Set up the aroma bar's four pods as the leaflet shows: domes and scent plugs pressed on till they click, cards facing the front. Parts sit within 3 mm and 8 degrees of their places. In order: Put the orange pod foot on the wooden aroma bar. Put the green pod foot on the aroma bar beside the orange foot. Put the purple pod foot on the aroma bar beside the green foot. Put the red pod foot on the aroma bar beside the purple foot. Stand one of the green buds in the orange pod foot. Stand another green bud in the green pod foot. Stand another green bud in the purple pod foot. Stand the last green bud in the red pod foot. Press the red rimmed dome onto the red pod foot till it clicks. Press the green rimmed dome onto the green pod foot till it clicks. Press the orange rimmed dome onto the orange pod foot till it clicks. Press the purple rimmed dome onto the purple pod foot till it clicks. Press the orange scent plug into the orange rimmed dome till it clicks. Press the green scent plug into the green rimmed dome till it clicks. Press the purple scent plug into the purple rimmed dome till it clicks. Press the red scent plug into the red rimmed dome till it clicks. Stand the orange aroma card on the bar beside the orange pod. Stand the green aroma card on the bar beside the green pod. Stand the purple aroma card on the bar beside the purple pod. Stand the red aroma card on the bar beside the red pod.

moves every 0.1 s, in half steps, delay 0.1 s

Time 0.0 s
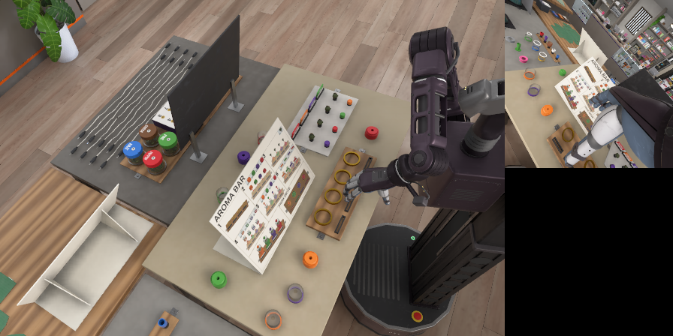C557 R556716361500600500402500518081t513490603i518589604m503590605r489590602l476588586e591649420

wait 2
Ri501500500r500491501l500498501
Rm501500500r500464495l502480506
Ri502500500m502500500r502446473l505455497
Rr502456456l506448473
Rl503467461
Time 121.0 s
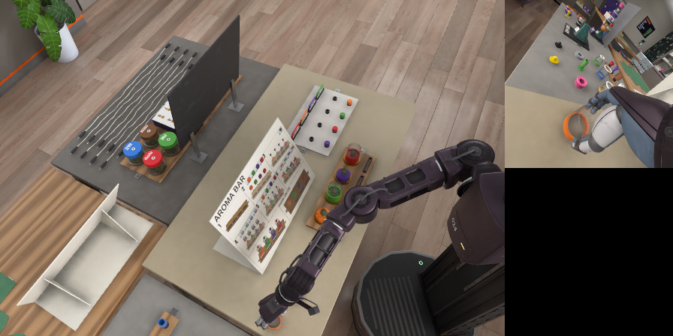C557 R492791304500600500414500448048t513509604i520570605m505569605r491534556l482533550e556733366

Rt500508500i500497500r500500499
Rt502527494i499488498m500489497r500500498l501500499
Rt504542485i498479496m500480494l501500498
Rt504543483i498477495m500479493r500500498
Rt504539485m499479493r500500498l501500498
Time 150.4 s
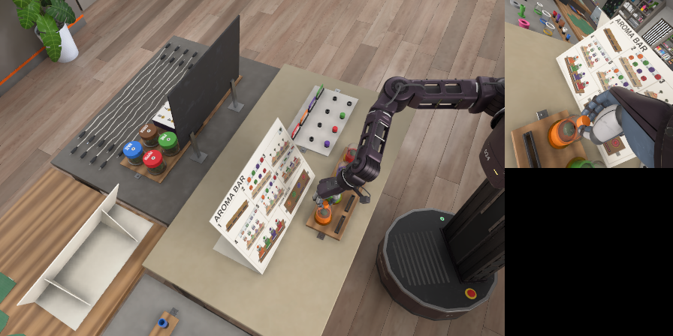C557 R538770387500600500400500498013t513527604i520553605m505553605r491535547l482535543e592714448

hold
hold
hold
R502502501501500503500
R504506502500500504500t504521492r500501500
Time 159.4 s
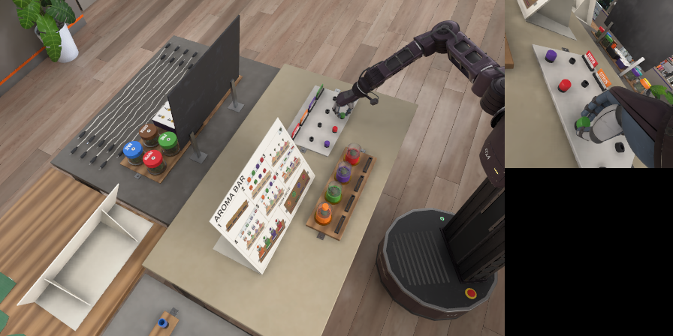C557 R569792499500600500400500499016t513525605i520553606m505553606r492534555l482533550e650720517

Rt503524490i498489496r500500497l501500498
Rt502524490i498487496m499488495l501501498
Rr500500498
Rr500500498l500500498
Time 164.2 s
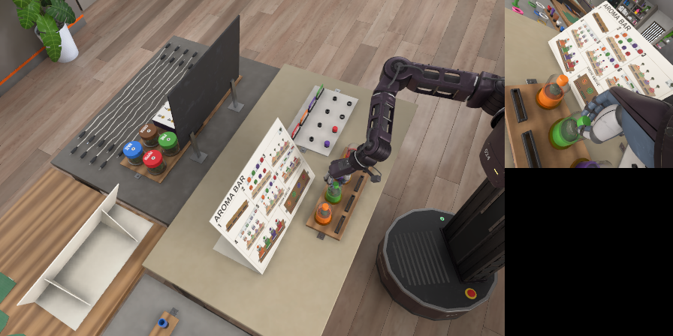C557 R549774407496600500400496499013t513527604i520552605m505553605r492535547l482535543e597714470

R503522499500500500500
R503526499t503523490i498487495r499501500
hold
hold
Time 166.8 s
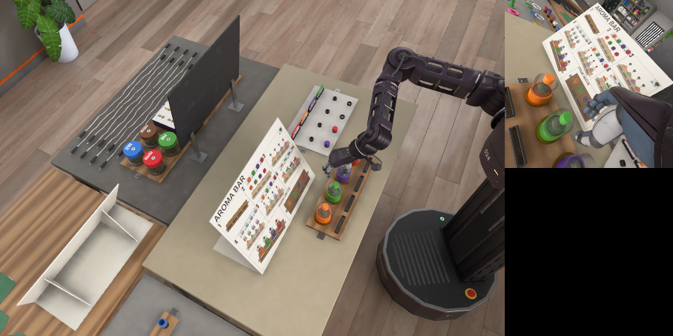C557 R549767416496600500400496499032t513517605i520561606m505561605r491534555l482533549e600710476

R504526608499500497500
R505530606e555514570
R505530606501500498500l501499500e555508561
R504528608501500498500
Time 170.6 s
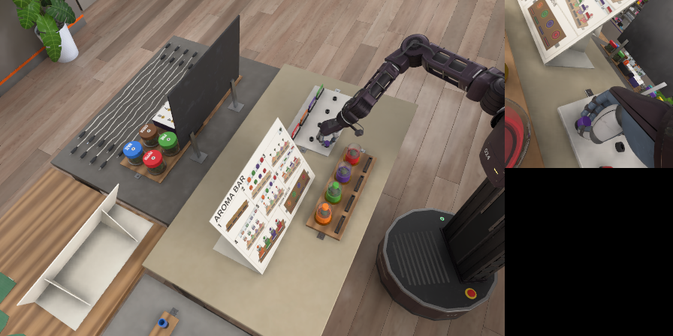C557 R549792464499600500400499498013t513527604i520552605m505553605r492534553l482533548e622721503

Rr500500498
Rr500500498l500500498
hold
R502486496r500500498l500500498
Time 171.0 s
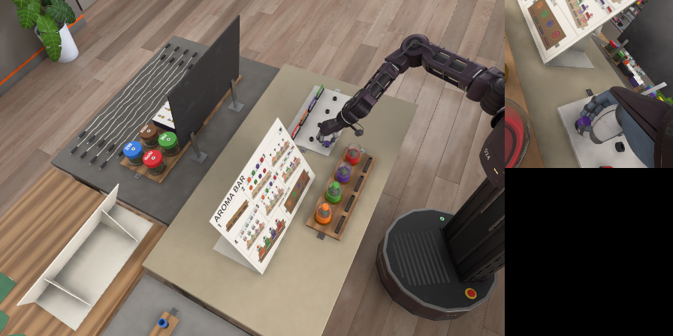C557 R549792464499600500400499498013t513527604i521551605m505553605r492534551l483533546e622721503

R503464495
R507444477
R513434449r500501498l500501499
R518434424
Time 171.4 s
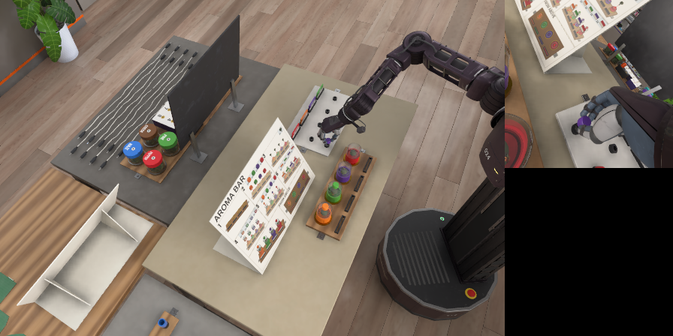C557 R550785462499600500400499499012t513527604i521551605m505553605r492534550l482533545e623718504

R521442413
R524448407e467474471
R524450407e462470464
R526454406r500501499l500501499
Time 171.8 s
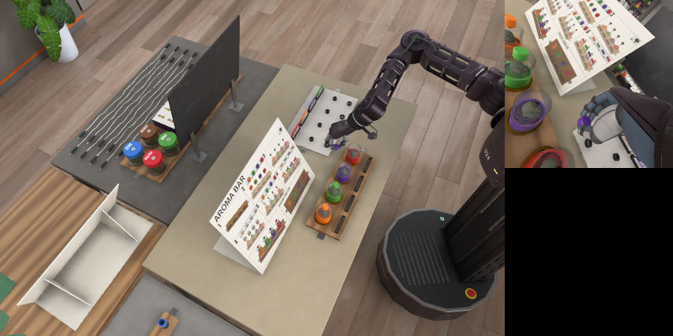C557 R555773444499600500400499498012t513527604i521551605m505553605r492535548l482534544e618714500

R526462404
R522484420
R513512453
R507524481
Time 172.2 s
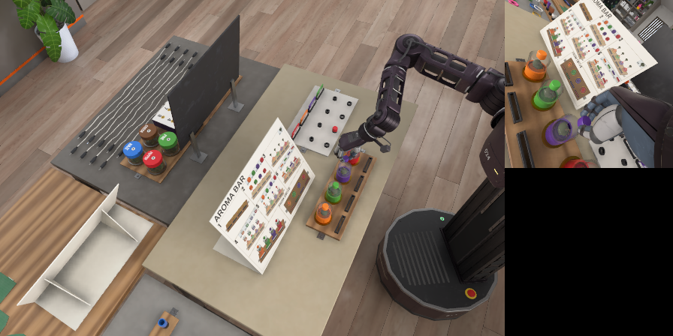C557 R560767427499600500400499498012t513527604i521551605m505553605r492535547l482535543e610710491

R503516495
hold
hold
R502500496
hold
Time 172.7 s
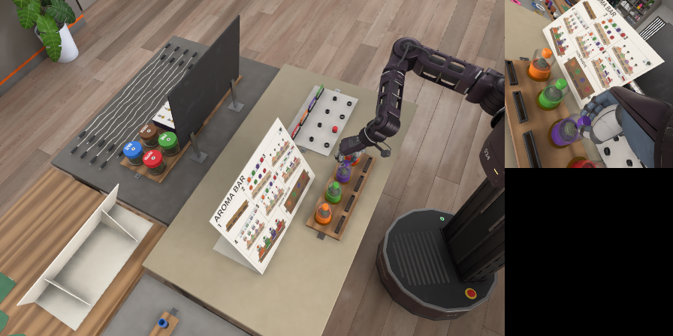C557 R560770426499600500400499498012t513527604i521551605m505553605r492535547l482535543e608712489

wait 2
R502502501
R502506501501500503500
R500508500
R501510498
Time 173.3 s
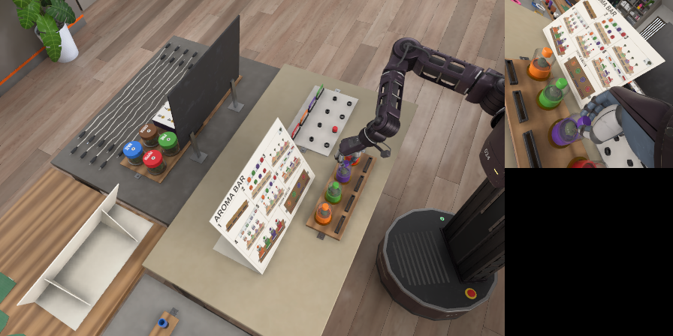C557 R560771426499600500400499498012t513527604i521551605m505553605r492535547l482535543e608712489

R501512498
R501512498
R501510498
R503510499e500502500
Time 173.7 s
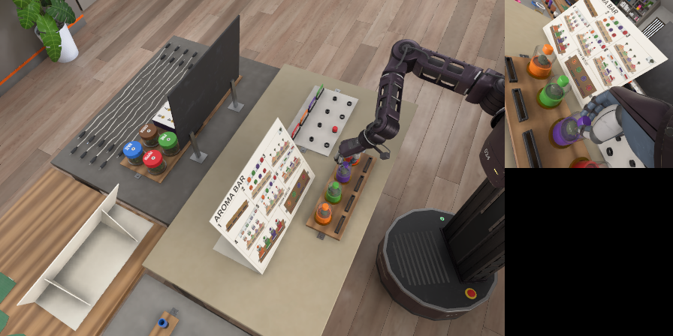C557 R560774426498600500400498498012t513527604i521551605m505553605r492535547l482535543e608714489

R503512499e500502500
R503518499500500500500e500506500
R503522499e497510496
R503526499
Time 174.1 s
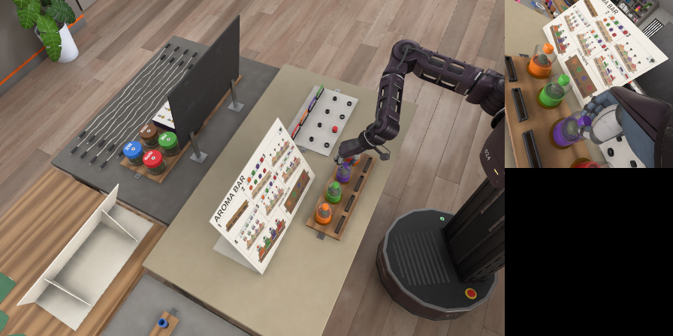C557 R560774426497600500400497498012t513527604i521551605m505553604r492535547l482535543e608714489

hold
R503522499
R500510500
R500498500
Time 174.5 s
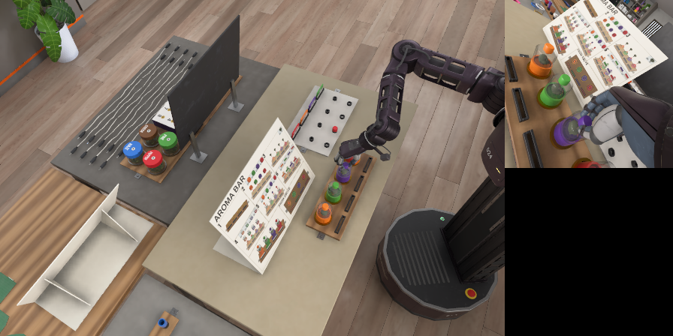C557 R560775426497600500400497499012t513527604i521551605m505553604r492535547l482535543e607714489

R500498500
R503498499
hold
hold
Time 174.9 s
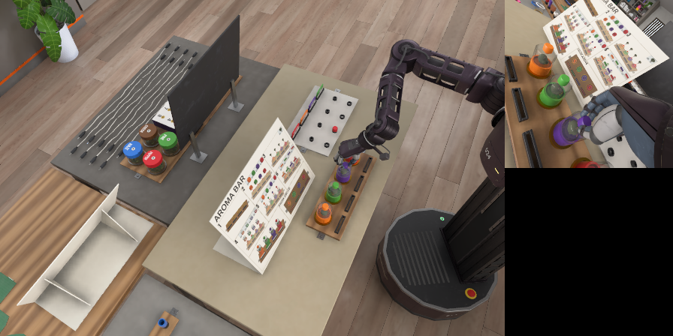C557 R560774426498600500400498498012t513527604i521551605m505553605r492535547l482535543e608714489

R501500498
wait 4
Rt501512496i498494498m500494498
Rt499500500i500499500m500499500
Rt500498500i500502500m500502500
Rt500496500i500504500m500504500
Rt500495500i500508500m500507500r500500501l500500501
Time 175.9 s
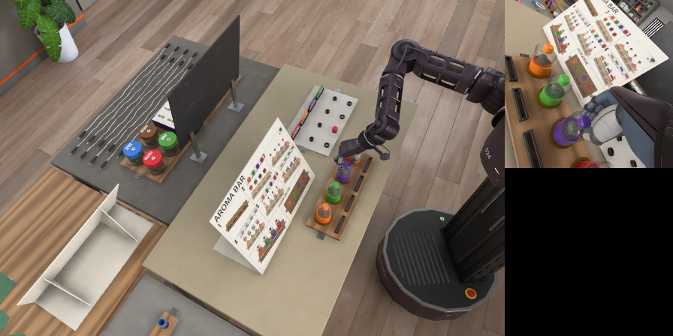C557 R560774426498600500400498498016t512525604i522552605m505555605r492535547l482535543e608714489

Rt500495500i500508500m500506500r500500503l501498502
R501500498i499504500m500502500r500499503l500499504
Rr500499505l500499503
R503486499
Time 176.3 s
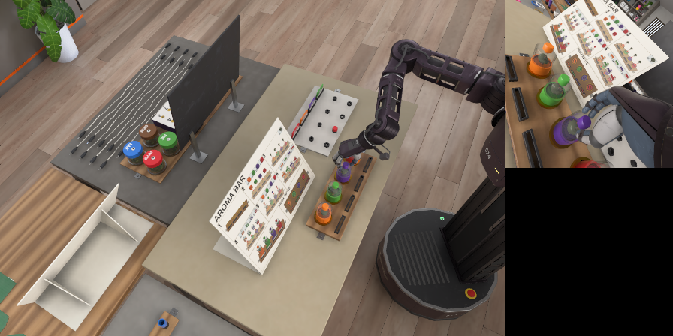C557 R560775426498600500400498499028t512520604i521560605m505560605r492535550l482533546e608714489

R502464501r500499504l500500501
R501456525t500498500i499502500m500502500r500500502l500500501
R501470563r500500502l500500501
R504492595l500500501
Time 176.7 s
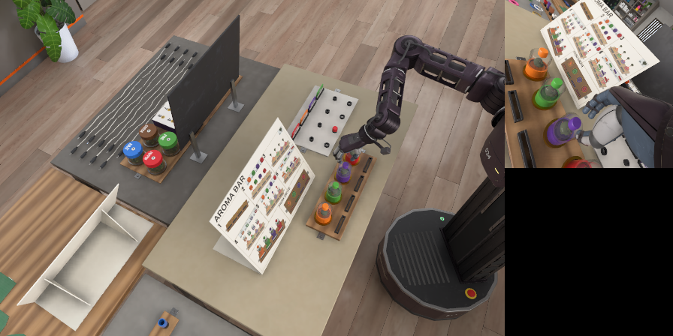C557 R560768430498600500400498498029t512519604i520560605m505560605r492534555l482533547e609711491

R503514605l501500503e569506564
R503526605501500498500e568510557
R502528605e567514549
R502528605e564516541
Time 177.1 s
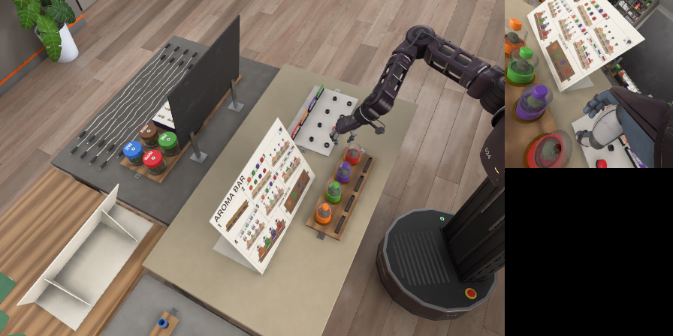C557 R559771452499600500400499498031t512518604i520561605m505561605r492534555l482533550e622712504

R503530605e563514536
R502534603500500500500e555514528
R501542596499500497500e542514520
R503548574e525512512
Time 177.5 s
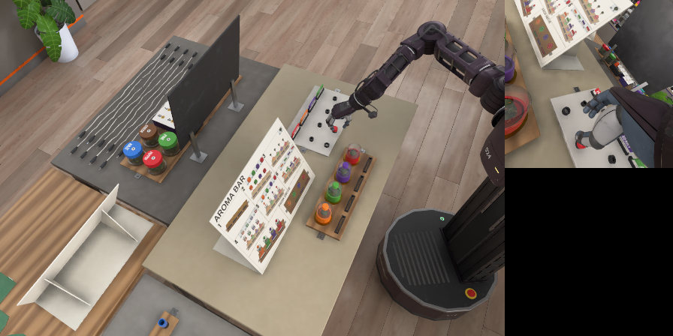C557 R559778474499600500400499498031t512518604i520561605m505561605r492534556l483533550e635715511

R501548545
R500536518
R501518503
R501504498
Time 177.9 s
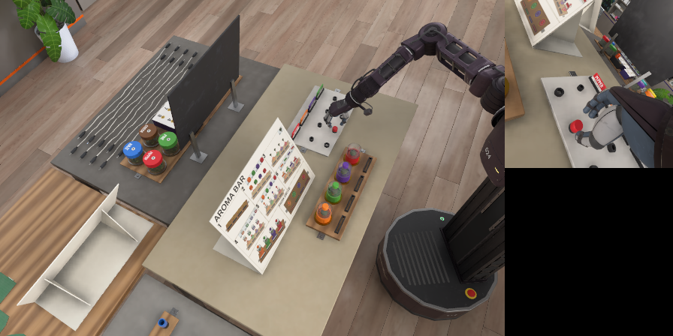C557 R559787482500600499400500498031t512518604i520561605m505561605r492534556l483533550e638718513

hold
hold
hold
R502510496t501503500i500498500m500499500
R502520496t501511498i500494499m500495499r500500498l500500498
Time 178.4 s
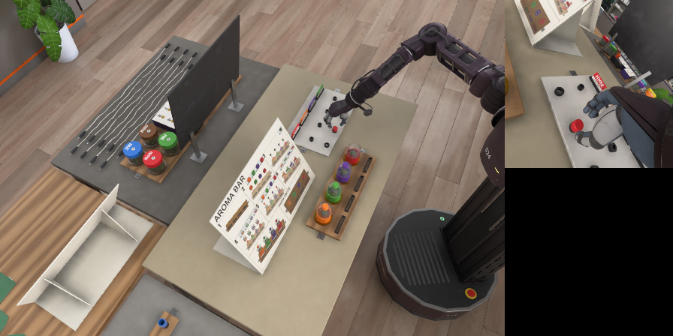C557 R559787482500600500400500498031t512518604i520561605m505561605r492534556l483533550e638718513

R502524496t501504500i500497500m500498500r499500500l500500499
R499520497t501512498i499494499m500494499r500500498l500500498
R501512498t499495501i500502500m500501501r500500501l500500501
hold
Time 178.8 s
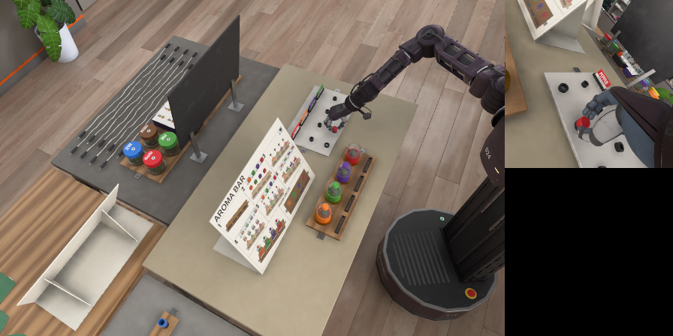C557 R559792482500600499400500498018t513526603i519556605m505557604r492534554l482533549e636719512

Rt499492501
Rt500503500i500497500m500495500
R501500498t500504500i500494500m500495500
Rt500505500i500496500m500495500
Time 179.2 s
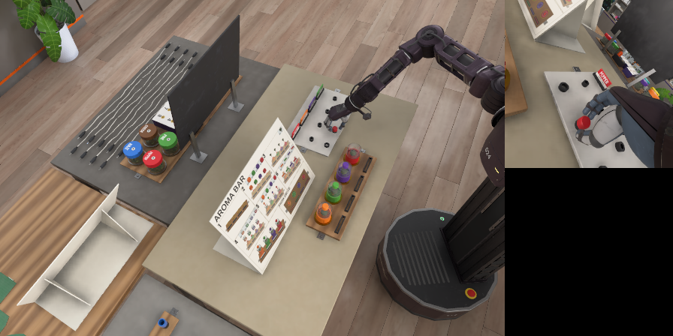C557 R559792482500600500400500498023t512522604i520557605m505556605r492534555l482533550e636719512

Rt500504500i500496500m500495500
Ri500496500
Rt500499500i500498500m500499499
Rt501509498i500497499m500495498r500500499l500500499
Rt502518494i499493498m499491496r500500497l500500498
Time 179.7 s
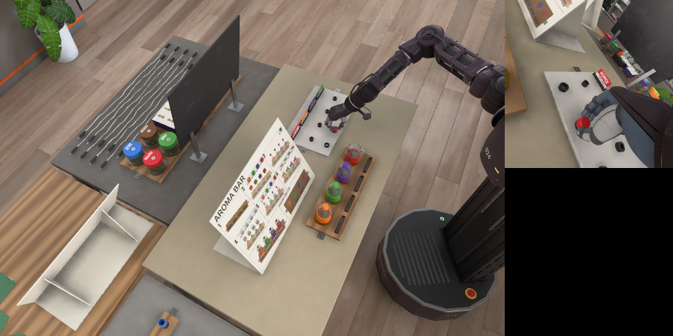C557 R559792482500600500400500498017t512524605i520553605m505553606r492534555l482533550e636719512

Rt503525490i498490496m499488495
Rl501500498
Rt502523491i498488496m500487495r500500498l501500498
Rm500487494r500500498
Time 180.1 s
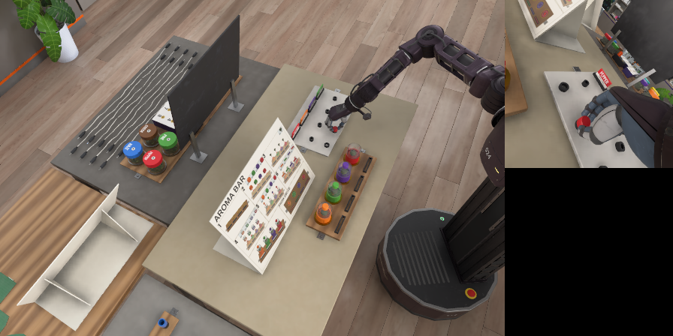C557 R559792482500600500400500498013t513527604i519553605m505552605r492534553l482533548e636719512

Rr500500498l500500498
Rr500500498l500500498
R502486496
R503466495r500500498l500500498
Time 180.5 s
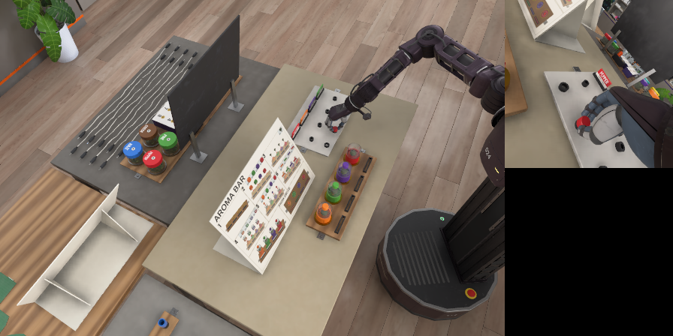C557 R559792482500600500400500498013t513527604i520553605m505552605r492534550l482533546e636719512

R507446477
R514434451
R522434431r499501499l500501499
R525442419
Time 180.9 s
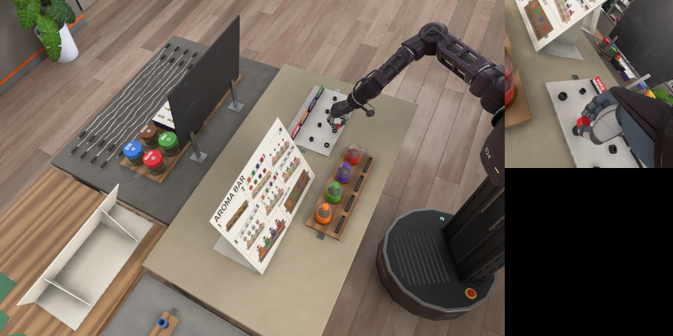C557 R561783477500600500400500498013t513527604i520552605m505552605r492534549l482533544e638717513

R526448413
R527450411e470476484
R527454409500500500500t501523491r500501499l500501499
R527464409
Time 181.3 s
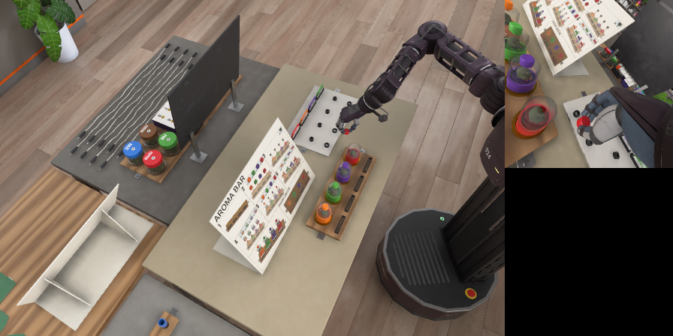C557 R566772461500600500400500498013t513527604i520552605m505552605r491535548l482534543e634714511

R522486424
R514514456
R507524481
R503516495
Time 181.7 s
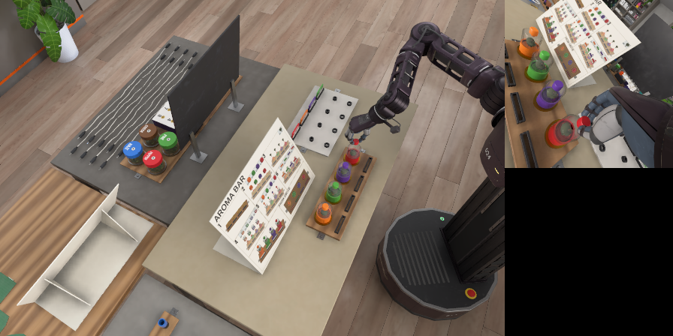C557 R571769446500600500400500499013t513527604i520552605m505552605r491535547l482535542e626712506

hold
hold
hold
hold
R500502500499500502500
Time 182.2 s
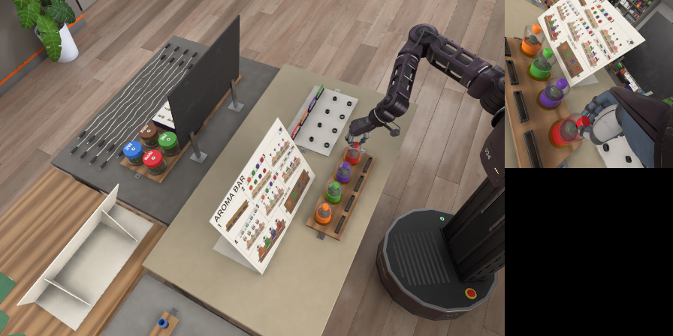C557 R571771446500600500400500498013t513527604i520552605m505552605r491535547l482535542e625713506

R497506501
R500508500499500502500
R501510498
R501510498
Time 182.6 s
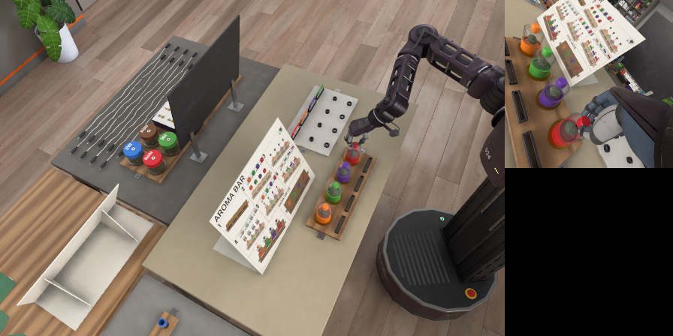C557 R571772446499600499400499499013t513527604i520552605m505552605r491535547l482535542e626714506

R501510498
R501510498
R501510498
R501514498
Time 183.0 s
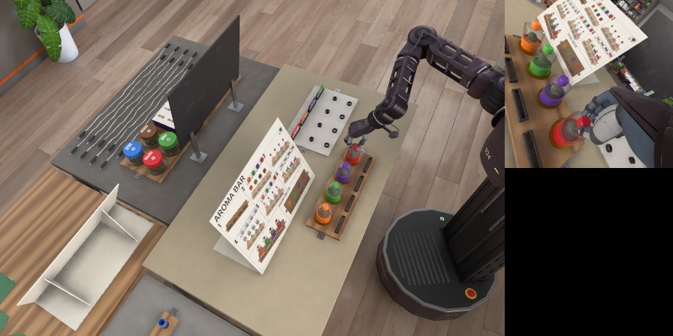C557 R571774446498600499400498498013t512526604i520552605m505552605r491535547l482535542e626715506

R501520498
R501524498
R501526498
R501524498501500498500t503523491r500501500
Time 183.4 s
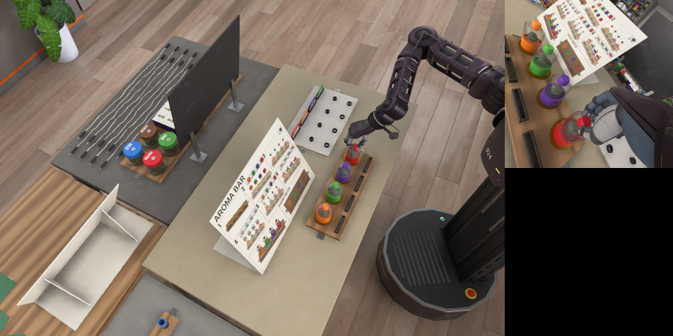C557 R571775446497600499400497499013t512526604i519552605m505552605r491535547l482535542e625715506

R500522500
R500510500
R500498500
R501498498
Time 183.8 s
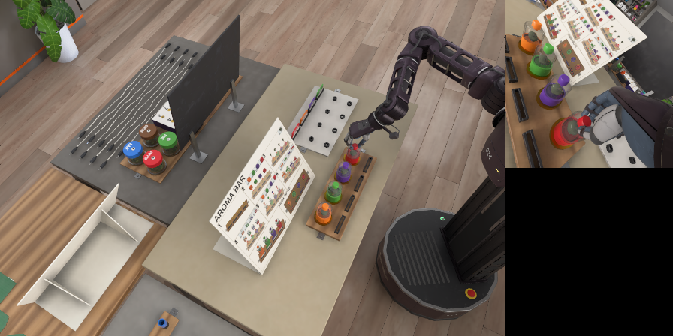C557 R571774446498600499400498499013t512526604i520552605m505552605r492536547l482535542e625715506

R501498498
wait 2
Rt501512496i499494498m500494497
Rt499500500i500499500m500499500
Rt500498500i500502500m500502500
